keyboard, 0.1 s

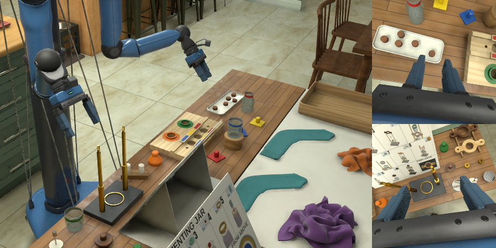R -281 800 1247, 48 80 -36, -59 0 -80, 94. L 136 975 1978, 53 80 -29, -47 0 -88, 34. Base. Camera 1133, 2 53 85, 100 -4 0

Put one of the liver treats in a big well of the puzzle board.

R> f10 L> f9
